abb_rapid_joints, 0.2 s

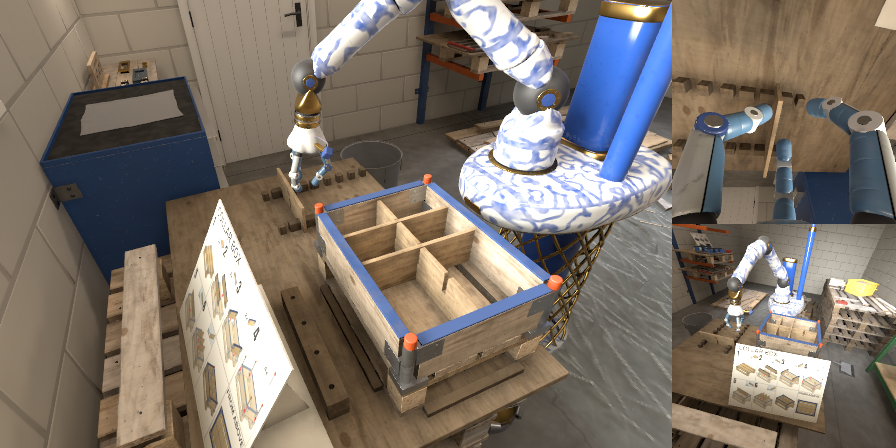R joints 28 40 12 90 -11 45 6, 572 -184 331, 11 -3 -99, 94 -32 11, 45, tips 0 -22 146, 29 17 147, -30 17 147. Torso joints 585. Base. Camera 802 624 823, -28 -75 -60, -92 38 -4
MoveAbsJ [28.1,40.0,11.9,89.7,-10.5,44.9,6.4], vmax, fine, tool0;
g_MoveTo 44.5;
Set_thumb [0.0,-22.4,146.3];
Set_index [29.4,17.5,146.9];
Set_middle [-29.6,17.0,147.0];
Set_torso [584.8];
Set_base [0.0,0.0,0.0];

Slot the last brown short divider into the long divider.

MoveAbsJ [34.2,48.1,14.6,82.2,-12.4,45.7,-8.4], vmax, fine, tool0;
g_MoveTo 44.1;
Set_thumb [0.0,-23.0,146.4];
Set_index [29.4,17.4,146.8];
Set_middle [-29.7,17.0,147.0];
